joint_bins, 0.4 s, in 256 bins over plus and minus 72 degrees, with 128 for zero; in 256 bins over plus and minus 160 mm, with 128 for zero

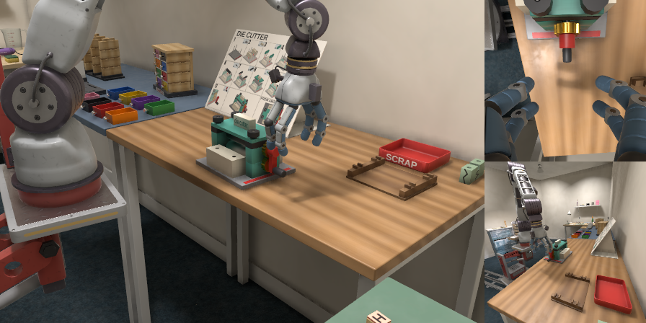R joints 25 23 113 5 46 -35, 738 -193 944, -1 7 -100, 99 12 0, 77, tips 19 -47 147, 18 46 147, -18 45 146, -18 -45 146. Torso joints 383. Base. Camera 182 -938 1279, 46 80 -38, 87 -50 0

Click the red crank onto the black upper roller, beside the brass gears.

127 125 127 122 130 134 155 128 128 128 128 128 128 128 128 128 128 128 128 128 128 128 128
